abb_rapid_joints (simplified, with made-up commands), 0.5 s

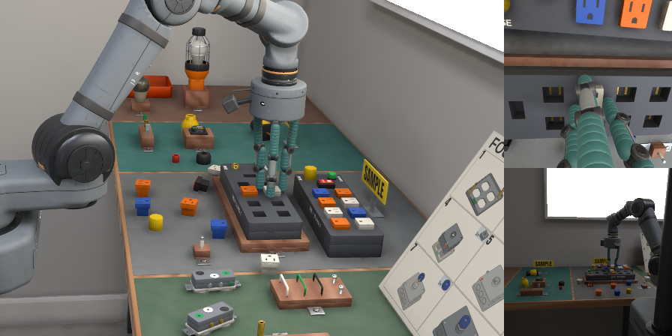R joints -7 -14 25 89 -22 78 -46, 574 154 886, 1 0 -100, 71 -70 1, 32. Torso joints 620. Base. Camera 229 -1182 1425, 21 91 -34, 98 -20 7
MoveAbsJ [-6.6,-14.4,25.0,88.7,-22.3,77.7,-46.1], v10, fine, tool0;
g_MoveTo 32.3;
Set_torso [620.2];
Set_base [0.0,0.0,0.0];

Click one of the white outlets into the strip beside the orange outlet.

MoveAbsJ [-6.6,-14.3,25.4,88.1,-22.2,78.3,-46.6], v10, fine, tool0;
g_MoveTo 47.3;
Set_base [0.0,-0.2,0.0];
